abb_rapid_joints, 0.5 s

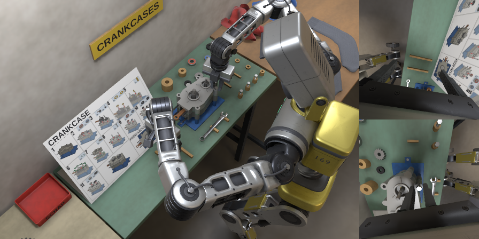R joints 104 36 -101 114 99 -83 163, 383 -110 132, 0 0 -100, -100 -5 0, 21. L joints 121 56 -112 110 108 -88 130, 407 247 192, 0 0 -100, 98 -19 0, 110. Torso joints 381. Base. Camera 40 769 1282, 28 -48 -83, -87 -50 0
T_ROB_R: MoveAbsJ [104.3,36.4,-101.3,113.9,99.5,-82.9,162.9], vmax, fine, tool0;
T_ROB_R: g_MoveTo 21.3;
T_ROB_L: MoveAbsJ [121.5,55.8,-112.3,110.3,107.5,-88.1,129.7], vmax, fine, tool0;
T_ROB_L: g_MoveTo 110.0;
Set_torso [381.1];
Set_base [0.0,0.0,0.0];

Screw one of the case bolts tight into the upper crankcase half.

T_ROB_R: MoveAbsJ [103.6,36.4,-101.1,114.0,98.9,-83.0,159.1], vmax, fine, tool0;
T_ROB_R: g_MoveTo 19.8;
Set_base [-0.1,0.0,0.0];
